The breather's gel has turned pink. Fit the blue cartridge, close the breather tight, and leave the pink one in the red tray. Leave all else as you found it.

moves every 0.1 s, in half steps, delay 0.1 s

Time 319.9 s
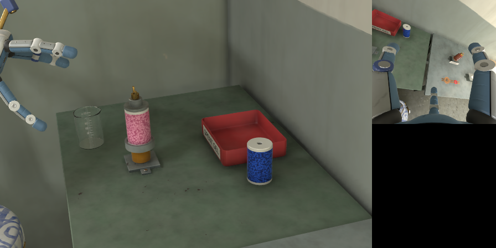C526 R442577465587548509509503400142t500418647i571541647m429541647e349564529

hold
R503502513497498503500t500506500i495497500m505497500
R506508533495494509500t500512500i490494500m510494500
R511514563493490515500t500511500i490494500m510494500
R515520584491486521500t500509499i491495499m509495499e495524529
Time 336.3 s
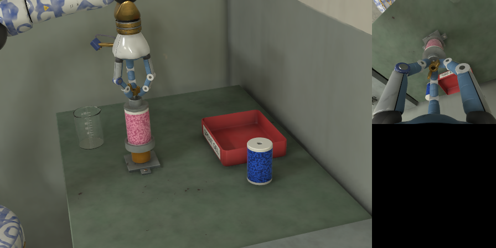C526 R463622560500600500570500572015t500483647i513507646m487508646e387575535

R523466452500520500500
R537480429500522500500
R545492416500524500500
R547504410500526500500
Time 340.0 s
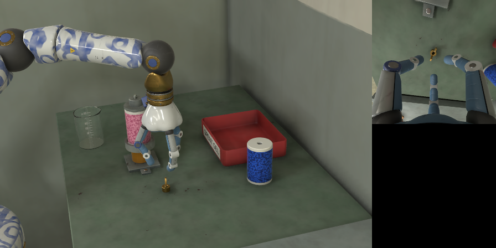C526 R481651525500600500600500491048t500468646i528516646m473515646e400585535

R498386506499534502500
R492394517499534502500
R485402529500538500500
R476422545500540500500
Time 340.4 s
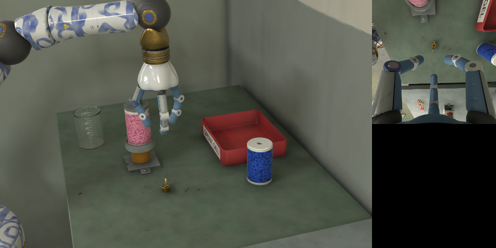C526 R480627527500600500595500468048t500468646i528516646m473515646e400580531

R468442562500540500500
R459464580500538500500
R453484590500536500500
R452498595502534501500
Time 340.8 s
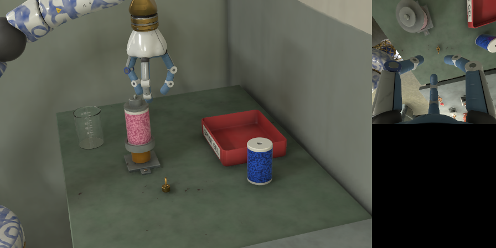C526 R473614539501600500582499442048t500468646i528516646m473515646e397579532

R454508589502530501500
R464522566500524500500
R476534545500516500500
R488544524
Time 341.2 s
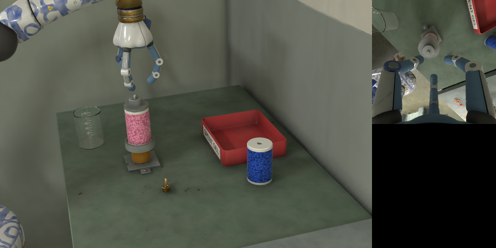C526 R464616556500600499567499426048t500468646i528516646m473515646e390581538

R495548509
R499544502
R500536500
R500522497
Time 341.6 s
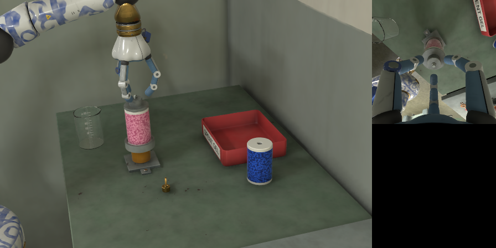C526 R463625560500600500565500424048t500468646i528516646m473515646e386584543

hold
R500500500
hold
Rt500502500i498499500m502499500
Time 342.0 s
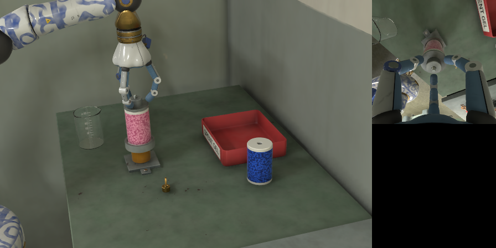C526 R463628560500600500565500424048t500468646i528516646m473515646e385585543

Rt500505500i496498500m504498500
hold
Rt500505500i497498500m504498500
Rt500505500i497498500m504498500
Ri497498500
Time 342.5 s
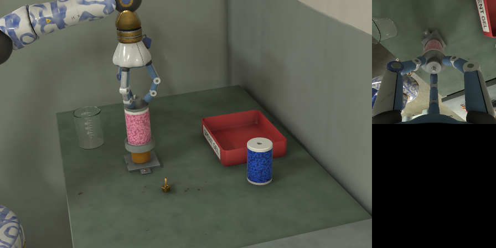C526 R463628560500600500565500424039t500473646i524514646m476513646e386585543

Rt500504500i496498500m504498500
Rt500505500
Rt500499500i497498500m499500500
Rt500501500i500501500m500499500
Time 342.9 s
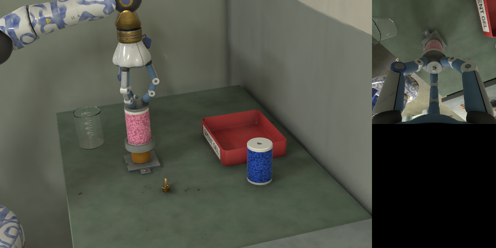C526 R463628560500600500565500424031t500477647i521512646m479512647e386585543

Rt500506497i494496497m507495497
Rt500511496i489493495m513493495
R500496500t500509496i490494495m511494495
R500480500t500510496i488494495m512493494
